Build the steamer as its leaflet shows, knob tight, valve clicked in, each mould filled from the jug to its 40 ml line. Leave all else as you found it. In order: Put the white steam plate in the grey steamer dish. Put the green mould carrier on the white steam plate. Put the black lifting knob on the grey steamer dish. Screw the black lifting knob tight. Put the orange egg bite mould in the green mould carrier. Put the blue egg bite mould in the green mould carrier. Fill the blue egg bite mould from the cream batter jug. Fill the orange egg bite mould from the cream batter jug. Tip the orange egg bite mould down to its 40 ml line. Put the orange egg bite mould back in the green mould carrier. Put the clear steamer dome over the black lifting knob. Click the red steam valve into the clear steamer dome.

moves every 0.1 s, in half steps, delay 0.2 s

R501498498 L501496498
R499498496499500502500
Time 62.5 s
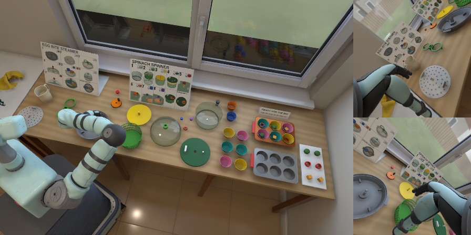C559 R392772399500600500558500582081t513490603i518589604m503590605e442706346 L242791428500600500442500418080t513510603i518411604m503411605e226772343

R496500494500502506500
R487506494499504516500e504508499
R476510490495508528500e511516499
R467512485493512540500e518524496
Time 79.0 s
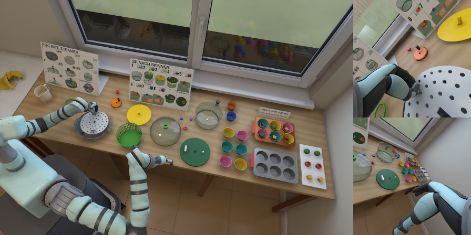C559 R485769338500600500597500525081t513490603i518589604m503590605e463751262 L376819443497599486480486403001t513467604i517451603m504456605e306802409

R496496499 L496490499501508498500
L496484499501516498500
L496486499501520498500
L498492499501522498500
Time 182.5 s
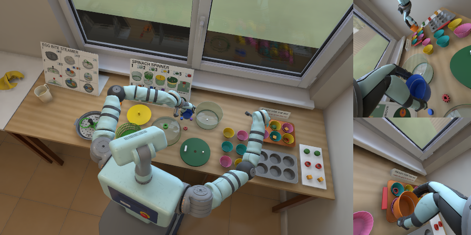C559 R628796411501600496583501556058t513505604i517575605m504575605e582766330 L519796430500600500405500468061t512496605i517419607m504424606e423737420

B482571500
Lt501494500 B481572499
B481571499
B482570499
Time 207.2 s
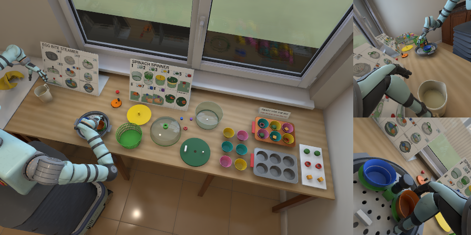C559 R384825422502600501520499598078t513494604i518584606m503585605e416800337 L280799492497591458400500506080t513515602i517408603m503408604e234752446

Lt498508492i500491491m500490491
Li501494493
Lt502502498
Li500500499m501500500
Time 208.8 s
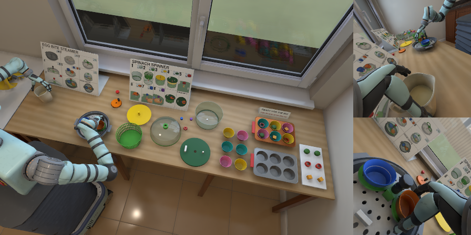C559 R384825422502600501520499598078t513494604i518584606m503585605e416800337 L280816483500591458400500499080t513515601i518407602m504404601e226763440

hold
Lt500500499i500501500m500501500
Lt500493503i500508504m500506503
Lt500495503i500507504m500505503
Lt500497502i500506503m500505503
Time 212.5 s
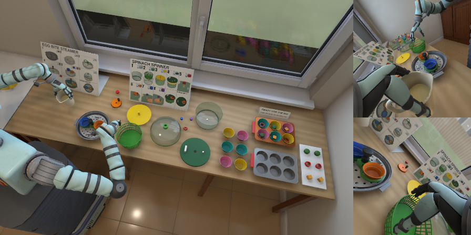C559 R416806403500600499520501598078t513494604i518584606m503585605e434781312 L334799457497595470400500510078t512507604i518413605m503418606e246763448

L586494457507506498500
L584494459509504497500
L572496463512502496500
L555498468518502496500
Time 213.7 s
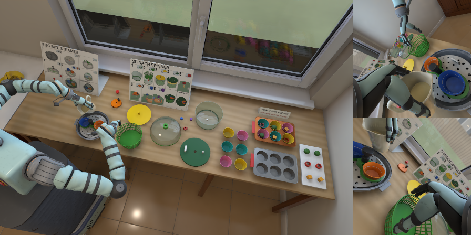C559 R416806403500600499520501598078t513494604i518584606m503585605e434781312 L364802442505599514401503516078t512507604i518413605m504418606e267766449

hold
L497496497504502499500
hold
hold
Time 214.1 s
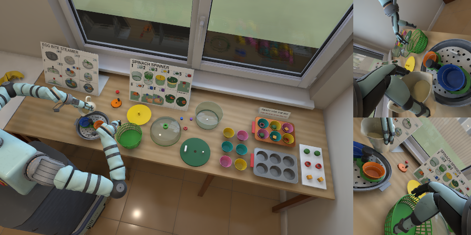C559 R416806403500600499520501598078t513494604i518584606m503585605e434781312 L364804441508596528401503516078t512507604i518413605m504418606e266769448

hold
Lt502458499
R496496499 L496494501
hold
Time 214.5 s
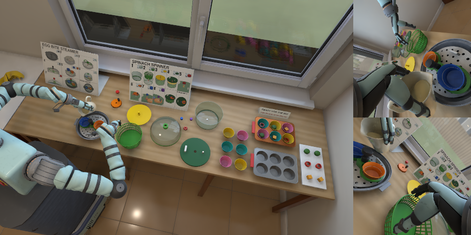C559 R416806403500600499520501598078t513494604i518584606m503585605e434781312 L364804441508595529401503517078t512507604i518413605m504418606e266769448

R496496499 L496496499
L496496499
hold
hold
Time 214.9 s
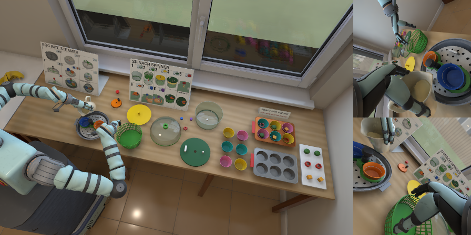C559 R416806403500600499520501598078t513494604i518584606m503585605e434781312 L364804442508595529401503517078t513507604i518413605m504418606e266769448

hold
hold
hold
hold
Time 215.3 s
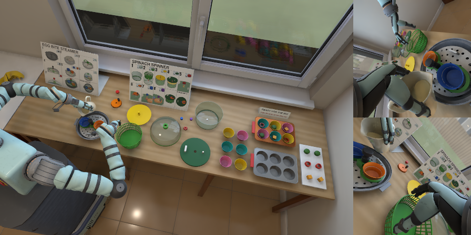C559 R416806403500600499520501598078t513494604i518584606m503585605e434781312 L363805442508595529401503517078t513507604i518413605m504418606e266769448

hold
hold
hold
hold
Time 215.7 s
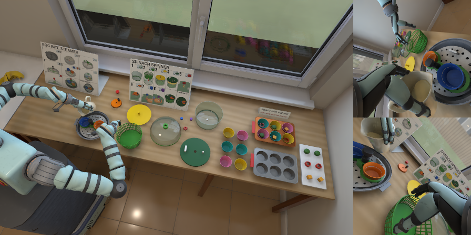C559 R416806403500600499520501598078t513494604i518584606m503585605e434781312 L363805442508595529401503517078t513507604i518413605m504418606e266769448

hold
L495494496509502497500
L494496494517504493500
L494498492522504492500
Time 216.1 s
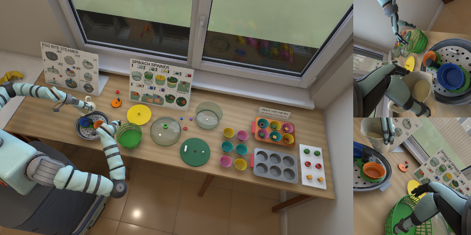C559 R416806403500600499520501598078t513494604i518584606m503585605e434781312 L363805442508595529401503517078t513507604i518413605m504418606e266769448

L494502492521502494500t502459500
L496504492520500496500
L497506491518500496500
L497506491518500496500
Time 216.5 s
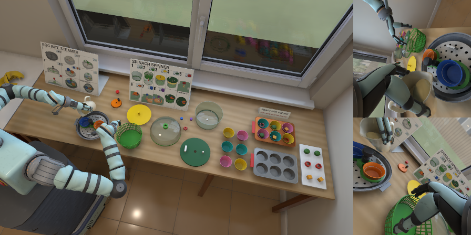C559 R416806403500600499520501598078t513494604i518584606m503585605e434781312 L363805441513590541402505520079t513507604i518413605m504418606e264772447

L496504492516500497500
L496502492513500498500t499459499
L497500495513500498500
L497500495511500498500
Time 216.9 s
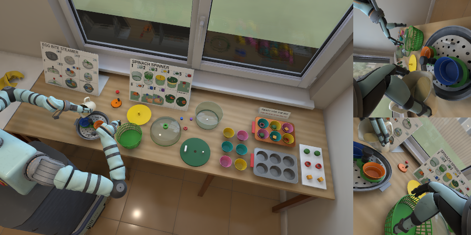C559 R416806403500600499520501598078t513494604i518584606m503585605e434781312 L363807440515584552402505520079t515507604i518413605m504418606e264776445

L497500495509500497500
L497498495
Lt497460499m499520498
L496496499503500499500
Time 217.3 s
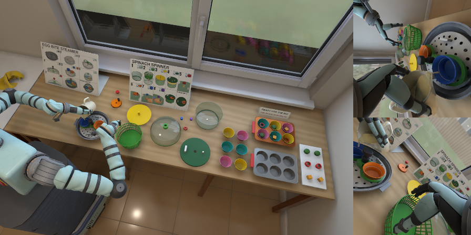C559 R416806403500600499520501598078t513494604i518584606m503585605e434781312 L363808439516579559402505521078t515507604i518413605m504418606e264779444

hold
hold
L499494497
hold
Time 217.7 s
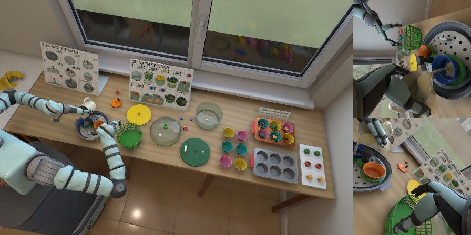C559 R416806403500600499520501598078t513494604i518584606m503585605e434781312 L362808439517578560402505521078t513507604i518413605m504418606e264779443

hold
hold
hold
hold
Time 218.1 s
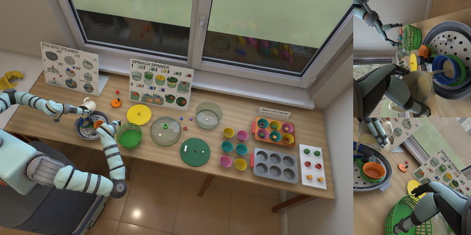C559 R416806403500600499520501598078t513494604i518584606m503585605e434781312 L363808439517578560402505521078t513507604i518413605m504418606e264779443

hold
hold
hold
hold
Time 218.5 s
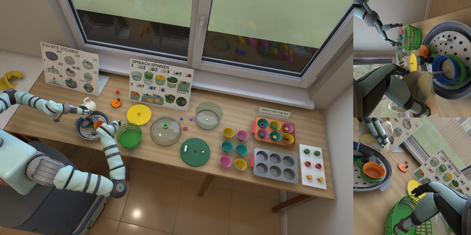C559 R416806403500600499520501598078t513494604i518584606m503585605e434781312 L363808439517578560402505521078t513507604i518413605m504418606e264779443

hold
Lt497460499i500530503m500521498
hold
hold
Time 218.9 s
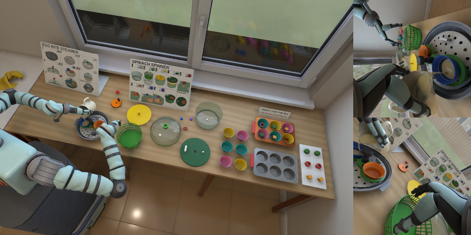C559 R416806403500600499520501598078t513494604i518584606m503585605e434781312 L363808439517578560402505521078t513507604i518413605m504418606e264779443

hold
hold
Lt500461500
hold
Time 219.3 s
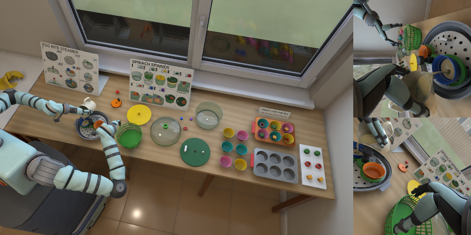C559 R416806403500600499520501598078t513494604i518584606m503585605e434781312 L363808439517578560402505521078t511506604i519413605m505417606e264779443

L496494499501500496500
L495494496502498494500t501460500m499521498
L495494496504498495500
L497496497
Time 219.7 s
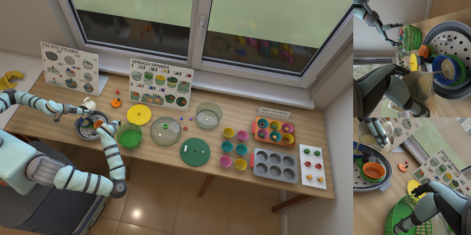C559 R416806403500600499520501598078t513494604i518584606m503585605e434781312 L362808439517578560402506521078t511507603i519413605m505418606e263779443

Lt502460500
hold
hold
hold
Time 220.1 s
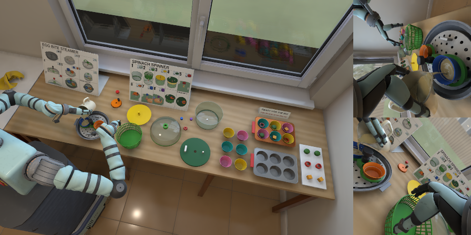C559 R416806403500600499520501598078t513494604i518584606m503585605e434781312 L362808439518577561402508520078t512507604i519414605m505418606e263781443

hold
hold
hold
hold
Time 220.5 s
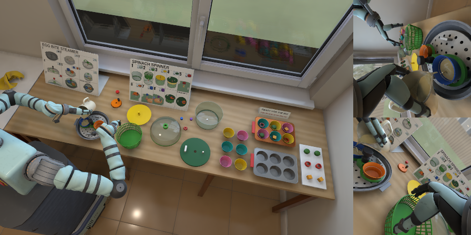C559 R416806403500600499520501598078t513494604i518584606m503585605e434781312 L362808439518577561402508520078t513507604i519414605m505418606e263781443

hold
hold
hold
hold
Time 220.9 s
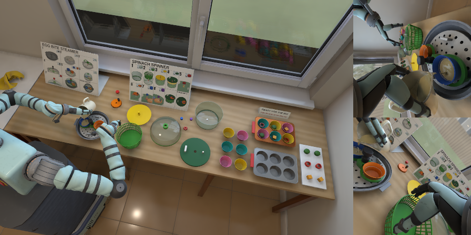C559 R416806403500600499520501598078t513494604i518584606m503585605e434781312 L362808439518577561402508520078t513507604i519414605m505418606e263780443

hold
Lt502460500m498521498
hold
hold
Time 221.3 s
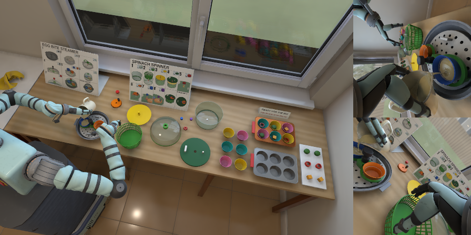C559 R416806403500600499520501598078t513494604i518584606m503585605e434781312 L362808439518577561402508520078t513507604i519414605m505418606e263780443

hold
hold
hold
Lt499460500m500520498
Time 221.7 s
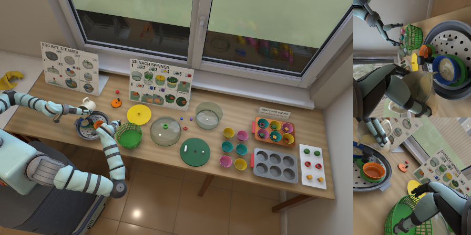C559 R416806403500600499520501598078t513494604i518584606m503585605e434781312 L362808439518577561402508520078t515507604i518414605m503418606e263780443

hold
L496494499
L496492499501506503500
L496490499499510504500t498460500
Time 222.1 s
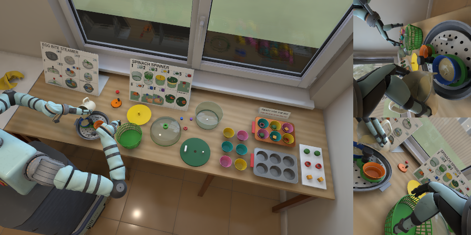C559 R416806403500600499520501598078t513494604i518584606m503585605e434781312 L362808439518577561402508520078t515507604i518414605m504418606e263780443

L497486503488506504500
L499482508477502505500
L499480508475500504500e500460519
L498482506480500504500
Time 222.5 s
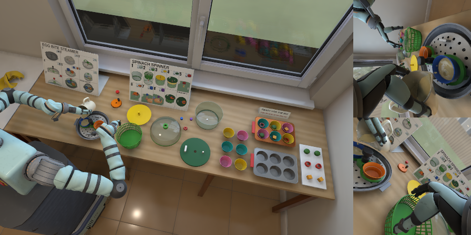C559 R416806403500600499520501598078t513494604i518584606m503585605e434781312 L362807439519580557403506524078t514507604i518414605m504418606e262777445

L499486504t498460500
hold
hold
L497496497
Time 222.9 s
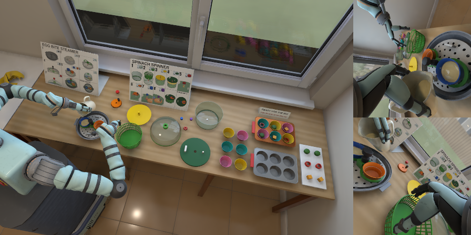C559 R416806403500600499520501598078t513494604i518584606m503585605e434781312 L362805441517588545403507523078t513507604i518414605m504418606e262770448

hold
hold
hold
hold
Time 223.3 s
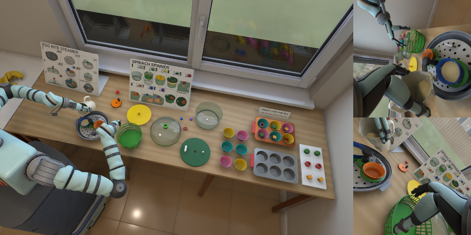C559 R416806403500600499520501598078t513494604i518584606m503585605e434781312 L362805441517588545403507523078t513507604i518414605m504418606e262770447

hold
hold
hold
L515490494
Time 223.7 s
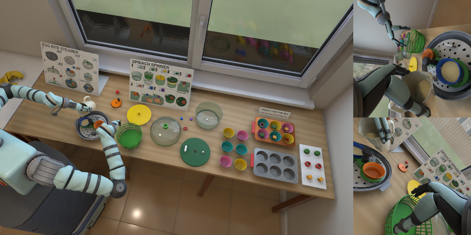C559 R416806403500600499520501598078t513494604i518584606m503585605e434781312 L362805441517588545403507523078t513507604i518414605m504418606e262771447

L533484490503500499500
R498498499 L545484486
L547488484504500499500
L547492484505500497500
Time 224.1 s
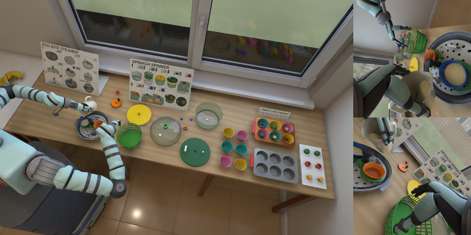C559 R416806403500600499520501598078t513494604i518584606m503585605e434781312 L366804440517588545403507523078t513507604i518414605m504418606e266770448

L545496486505500497500
L542498487
L538502487504500499500
L534506488
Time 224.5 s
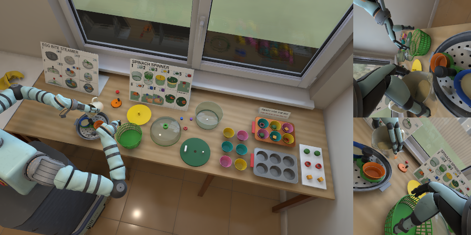C559 R416806403500600499520501598078t513494604i518584606m503585605e434781312 L377803437517586547403507523078t512507604i519414605m504418606e278771446

L528506491
L515500492
hold
L496496499503500499500
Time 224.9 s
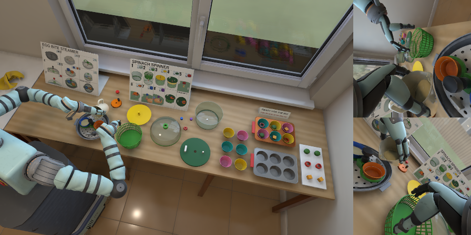C559 R416806403500600499520501598078t513494604i518584606m503585605e434781312 L385805435517586549403506523078t512507604i519414605m504418606e286772443

hold
L496494499501500498500
hold
hold
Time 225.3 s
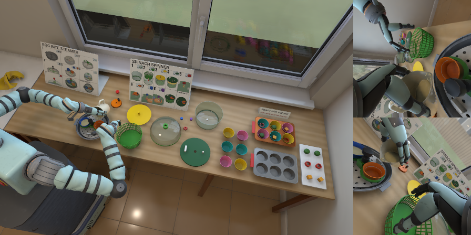C559 R416806403500600499520501598078t513494604i518584606m503585605e434781312 L386805435517585549403506523078t512507604i519414605m504418606e287773443

hold
hold
hold
hold
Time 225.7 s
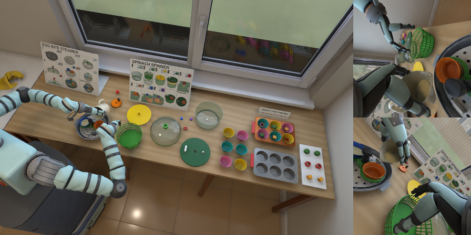C559 R416806403500600499520501598078t513494604i518584606m503585605e434781312 L386805435518585549403507523078t512507604i519414605m504418606e286773443

Lt500461500i499530503
hold
L497498497504500499500
L496504492512498496500
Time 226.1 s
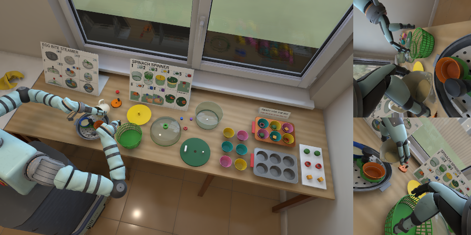C559 R416806403500600499520501598078t513494604i518584606m503585605e434781312 L386805435518585549403507523078t513507604i519413605m504418606e286773443

L495508490517498493500
L495508490517500493500
L495506490516500495500
L496504492516500497500
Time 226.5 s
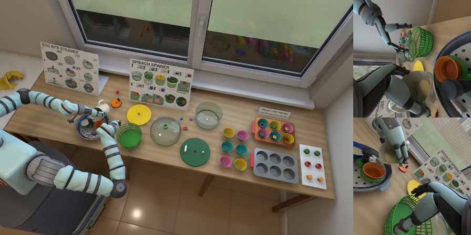C559 R416806403500600499520501598078t513494604i518584606m503585605e434781312 L386807434519581555403507523078t513507604i519413605m504418606e286776441

L496502492516500497500
L496500492513500498500
L496498494509500499500
L497498497505500497500
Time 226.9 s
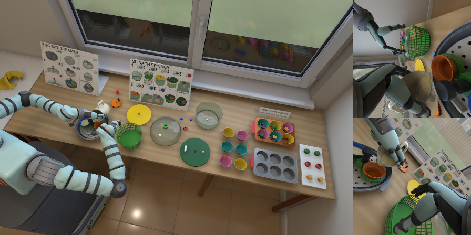C559 R416806403500600499520501598078t513494604i518584606m503585605e434781312 L385809433522573565403507524079t513507604i519413605m504418606e286780439

L497498497505500497500
L497496497
hold
L498494499500500500500
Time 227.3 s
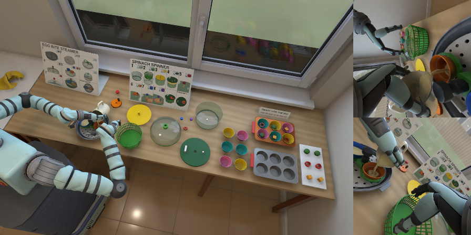C559 R416806403500600499520501598078t513494604i518584606m503585605e434781312 L385809432522570567403507524079t513507604i519413605m504418606e286781439

hold
hold
Lt501461500i499531503
hold
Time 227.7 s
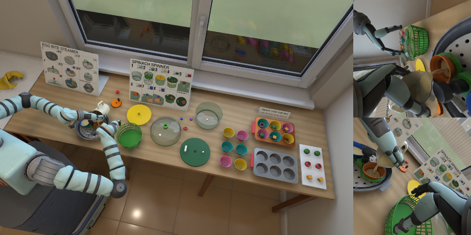C559 R416806403500600499520501598078t513494604i518584606m503585605e434781312 L385809432522571567403507524079t513507604i519413605m504418606e286781439

hold
hold
hold
hold
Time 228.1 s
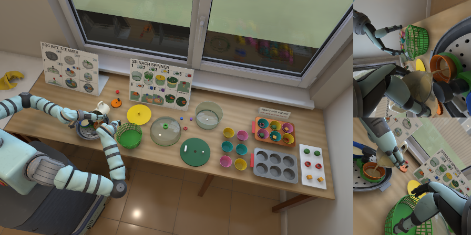C559 R416806403500600499520501598078t513494604i518584606m503585605e434781312 L385809432522571567403507524079t513507604i519413605m504418606e286780439

hold
hold
hold
hold
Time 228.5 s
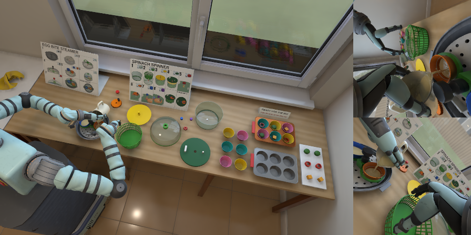C559 R416806403500600499520501598078t513494604i518584606m503585605e434781312 L385809432522571567403507524079t513507604i519413605m504418606e286780439

hold
hold
hold
hold
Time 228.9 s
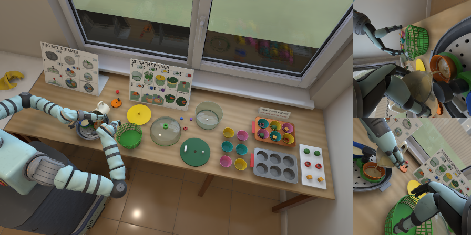C559 R416806403500600499520501598078t513494604i518584606m503585605e434781312 L385809432522571567403507524079t513507604i519413605m504418606e286780439

hold
hold
hold
hold
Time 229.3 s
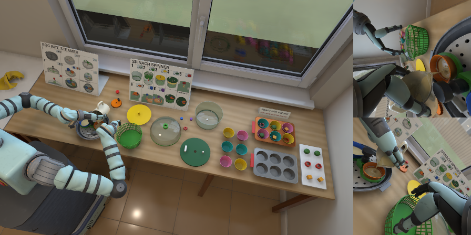C559 R416806403500600499520501598078t513494604i518584606m503585605e434781312 L385809432522571567403507524079t513507604i519413605m504418606e286780439

hold
hold
hold
hold
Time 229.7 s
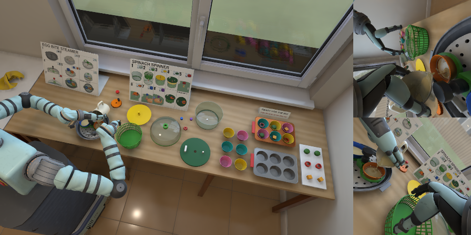C559 R416806403500600499520501598078t513494604i518584606m503585605e434781312 L385809432522571567403507524079t513507604i519413605m504418606e286780439

hold
L499498497503498499500t499462500i499532503
L499500497505498497500
L498498499505498497500
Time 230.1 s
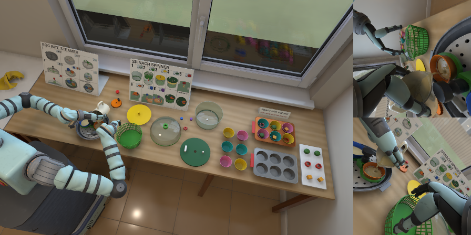C559 R416806403500600499520501598078t513494604i518584606m503585605e434781312 L385809432522570567403507524079t513507604i519413605m504418606e286781438

L496496499504500499500
hold
hold
hold
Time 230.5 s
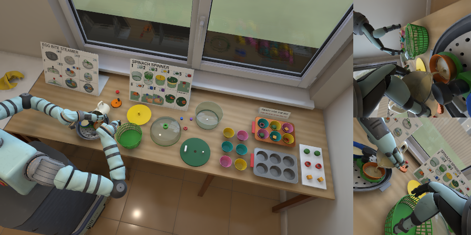C559 R416806403500600499520501598078t513494604i518584606m503585605e434781312 L386810432522569569403507523079t513507604i519413605m504418606e286782438

hold
hold
L499496497503498499500
L501498498505496497500
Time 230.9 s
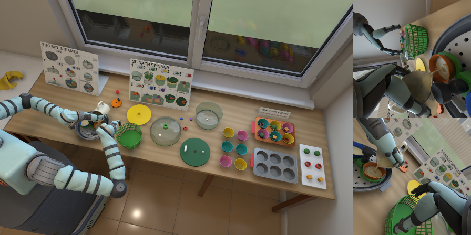C559 R416806403500600499520501598078t513494604i518584606m503585605e434781312 L385810432522568569403507524079t513507604i519413605m504418606e286782438

L499498497505498497500
hold
L497496497
hold
